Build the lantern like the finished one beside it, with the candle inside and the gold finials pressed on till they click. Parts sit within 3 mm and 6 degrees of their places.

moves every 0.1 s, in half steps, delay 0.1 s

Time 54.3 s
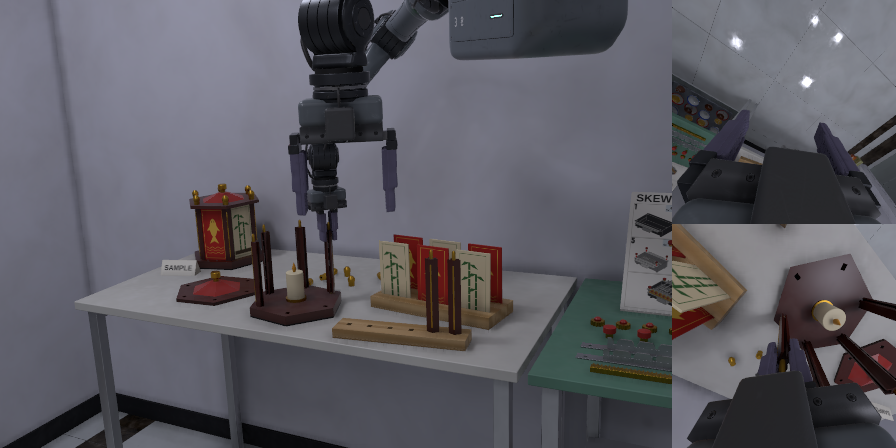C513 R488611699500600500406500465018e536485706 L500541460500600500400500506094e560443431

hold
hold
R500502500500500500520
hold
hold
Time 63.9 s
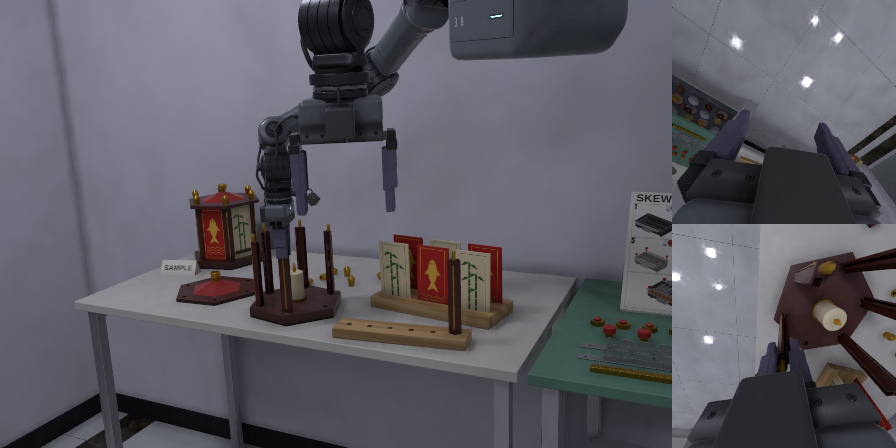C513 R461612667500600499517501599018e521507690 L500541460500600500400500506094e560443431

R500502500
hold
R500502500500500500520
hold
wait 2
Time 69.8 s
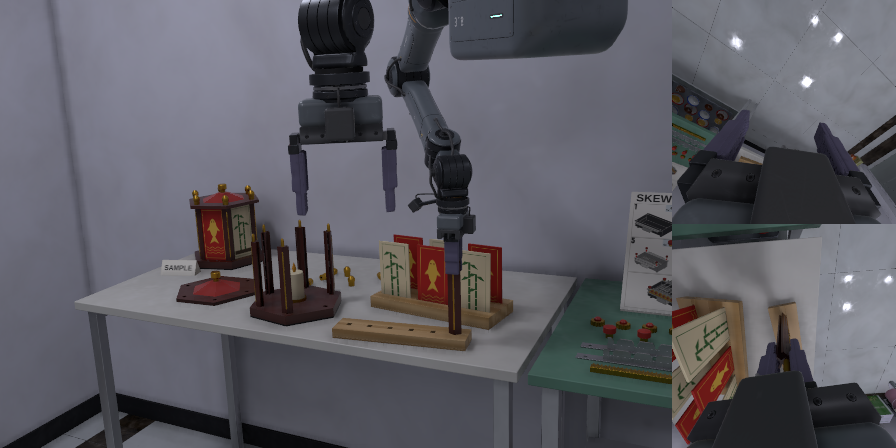C513 R556612621500600500463500407018e542509696 L499541460500600500400500506094e560443431

R500498500
R500482500
R500464502
R488456510500492500500
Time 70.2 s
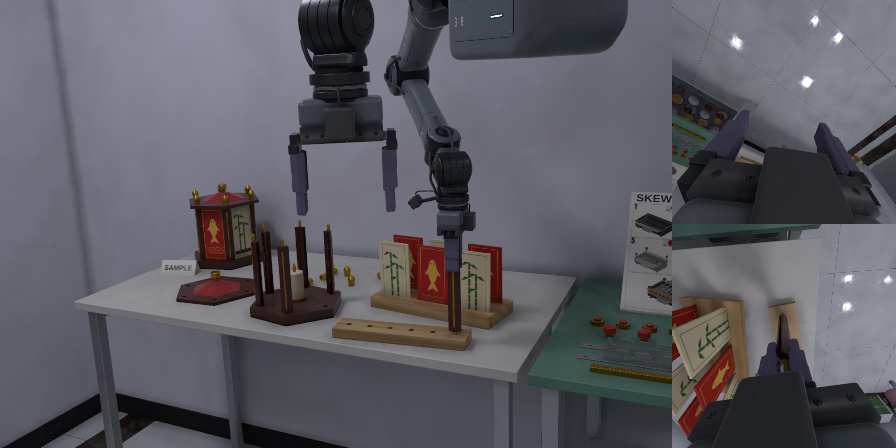C513 R556608621500600500463500407018e542507697 L499541460500600500400500506094e560443431

R475454518500484500500
R450462535500472500500
R432474550500462500500
R422484561500460498500
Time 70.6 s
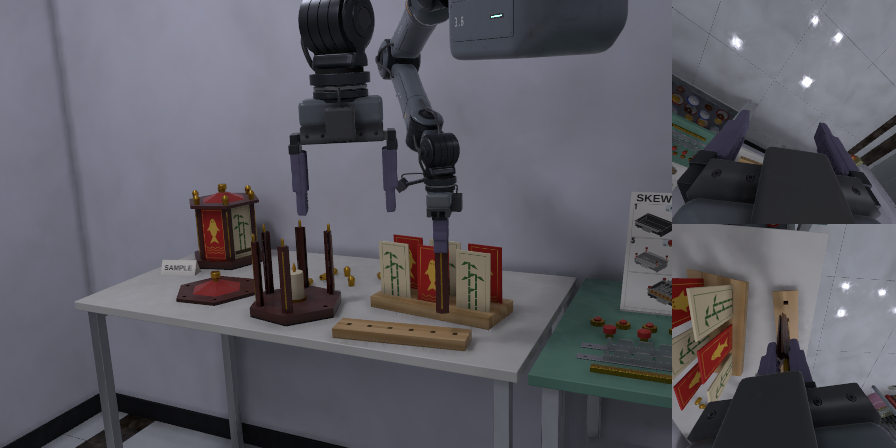C513 R546600628499600500483500401018e535495702 L499541460500600500400500506094e560443431

R422490563500462498500
R420494563500462500500
R420496561500462500500
R418496560500462500500
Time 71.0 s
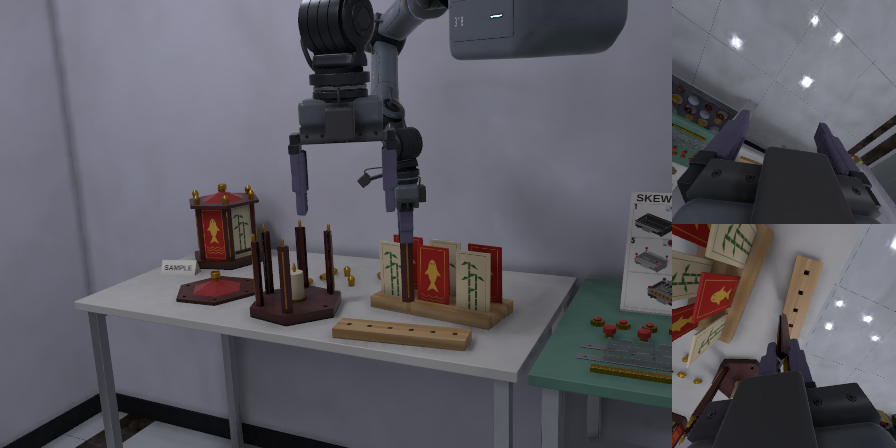C513 R528598642500600500513500401018e528481705 L499541460500600500400500506094e560443431

R418498560500464500500
R418500562500464500500
R418500560500462502500
R420502561500462502500
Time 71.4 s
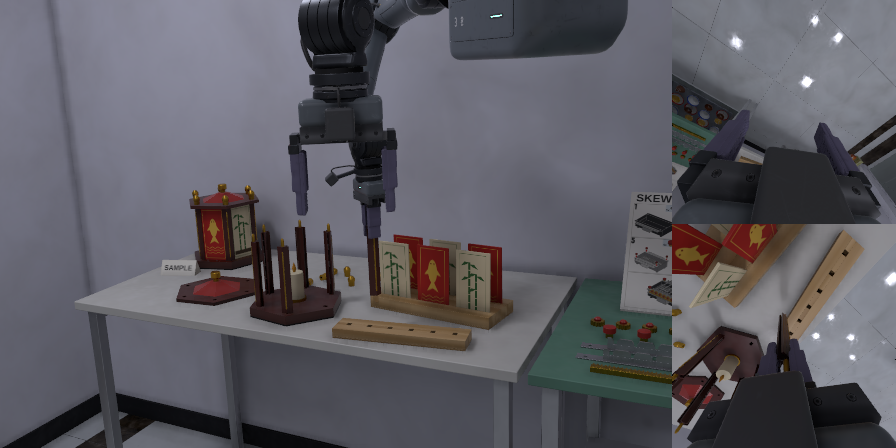C513 R510598656500600499540499409018e526473706 L499541460500600500400500506094e560443431

R418504560500462500500
R420508561502462500500
R422512559502460500500
R434518551500464500500
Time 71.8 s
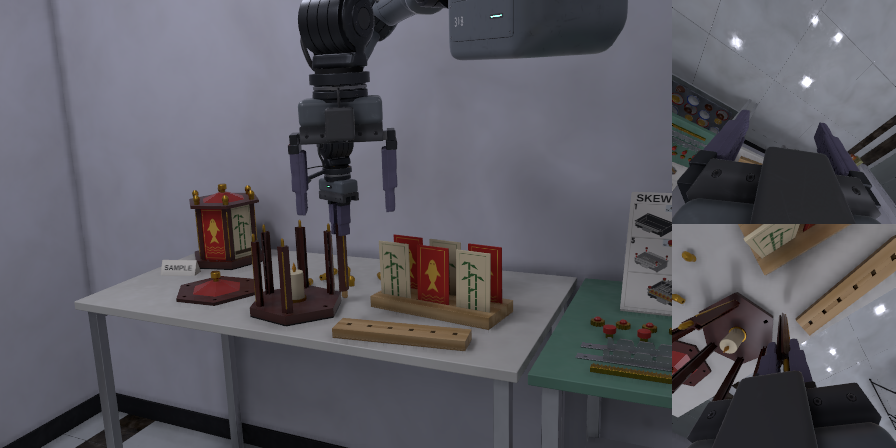C513 R492600669501600500566500425018e525474706 L499541460500600500400500506094e560443431

R446522538500470502500
R468524524500480502500
R486522510500490500500
R497514504
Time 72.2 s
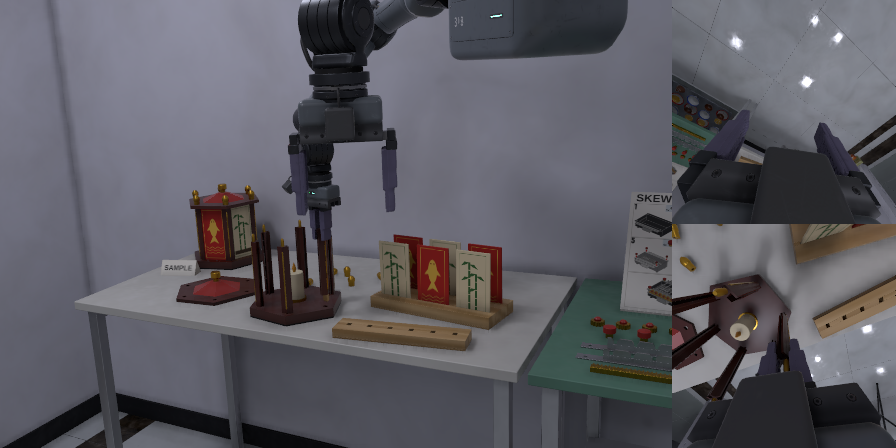C513 R484605675500600499577499436018e524479704 L500541460500600500400500506094e560443431

hold
hold
hold
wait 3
R498508502
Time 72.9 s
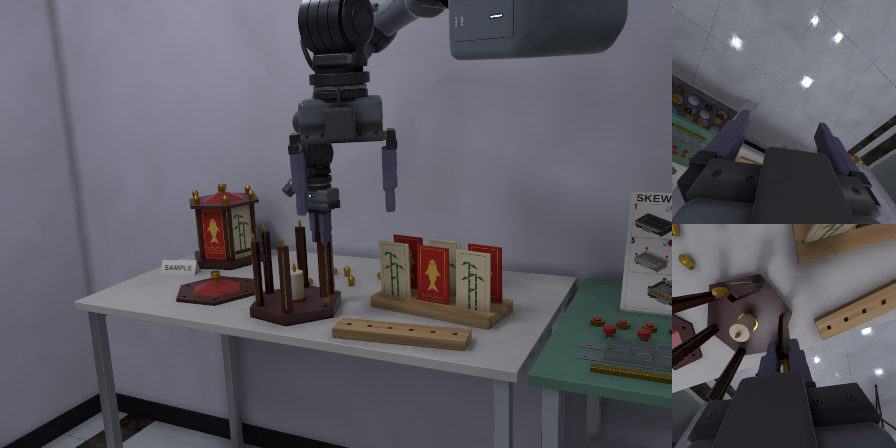C513 R484605675500600500577500436018e524479704 L499541460500600500400500506094e560443431

R496514501500498500500
R498520500
R500522500
R500520500
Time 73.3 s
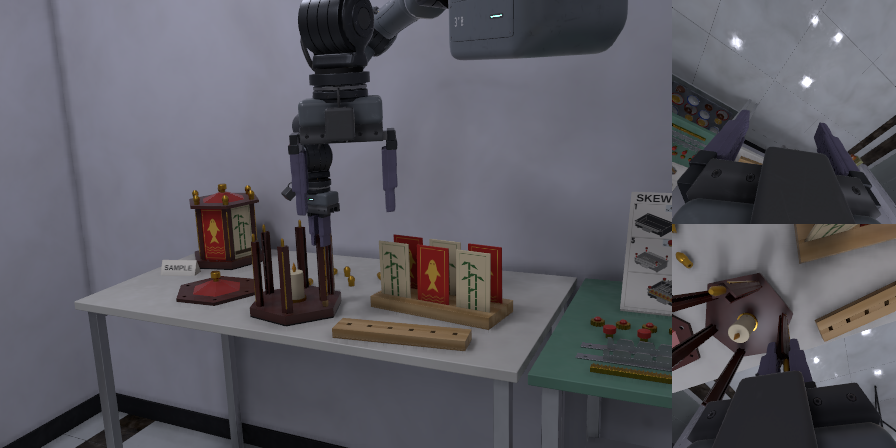C513 R483609675500600500578500437018e524483703 L499541460500600500400500506094e560443431

R500516500
R500510500
hold
hold
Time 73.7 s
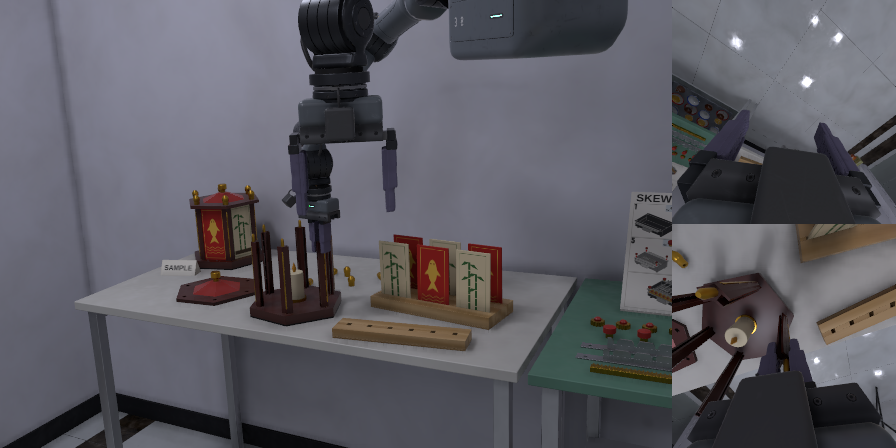C513 R483612675500600500578500437018e524485702 L499541460500600500400500506094e560443431

R500502500500500500520
hold
hold
hold
hold
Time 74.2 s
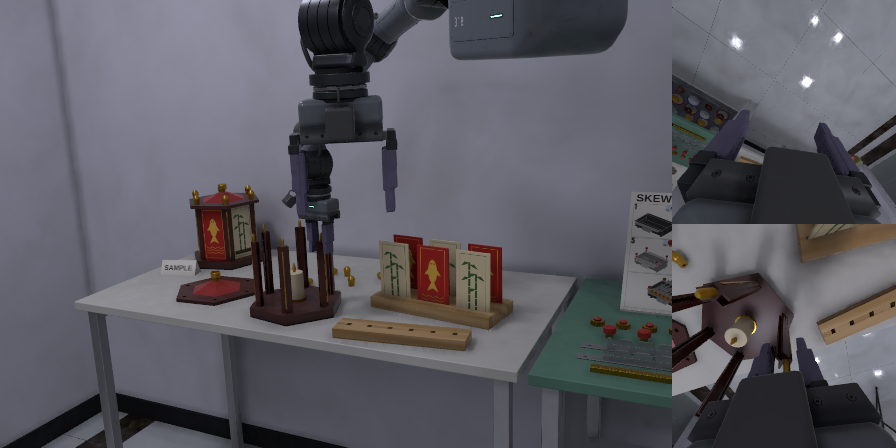C513 R484612675500600500578500437038e524485702 L500541460500600500400500506094e560443431

hold
R500490500
R500474500
R500454500
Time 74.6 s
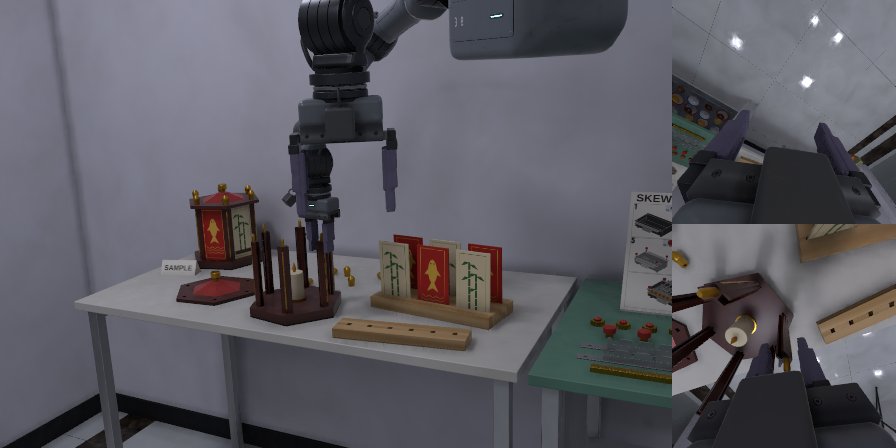C513 R484609675500600500578500437038e524483703 L500541460500600500400500506094e560443431

R500436500
R498422500
R498414502
R500416502
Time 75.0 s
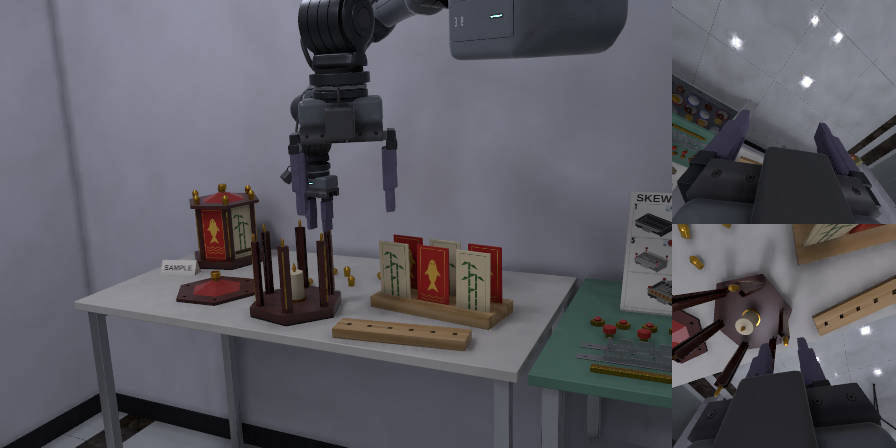C513 R483593675500600500578500437038e525469706 L499541460500600500400500506094e560443431

R502424500
R500442498
R500464500
R500482500
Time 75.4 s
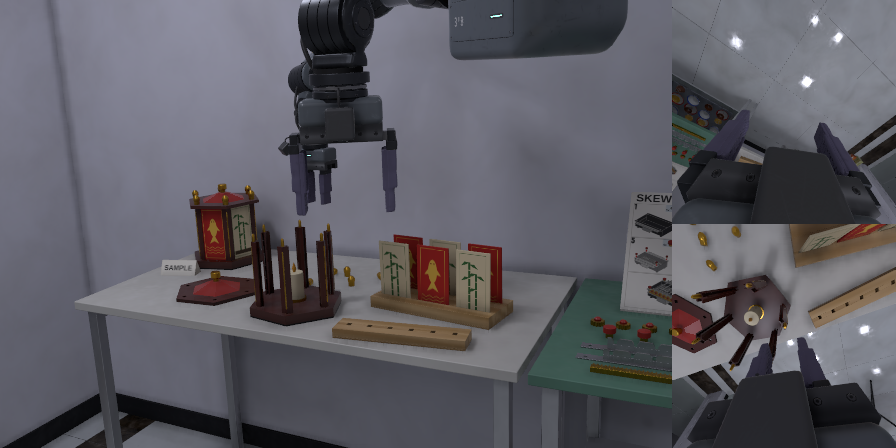C513 R483579675500600500578500437038e526457707 L499541460500600500400500506094e560443431

hold
R500498500
R500500500
hold
B502501496
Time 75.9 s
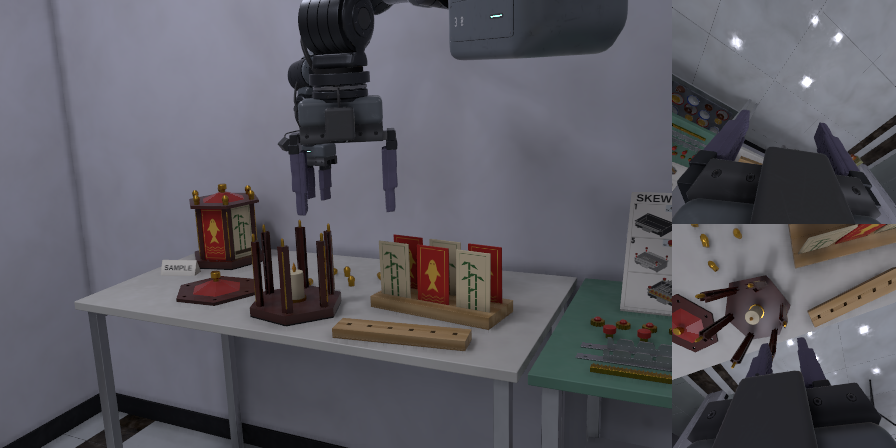C513 R483579675500600500578500437038e526457707 L499541460500600500400500506094e560443431

B509505486
B518511472
B527517459
B534521447
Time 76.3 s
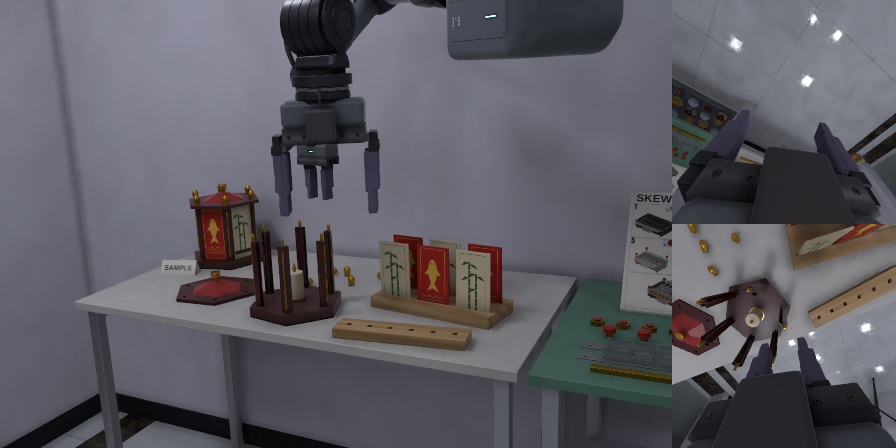C513 R486579676500600500574500432038e531457705 L489541461500600500401500512094e543443427

B540524438
B544526432
B545526430
B545526431
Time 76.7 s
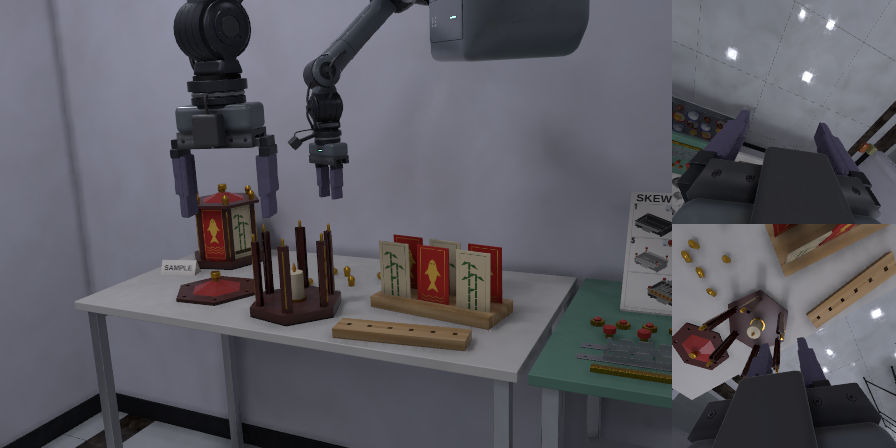C513 R493579678500600500559500419038e544457696 L454541466500600500405500531094e499443422

B542525434
B538522441
B531519451
B523514463
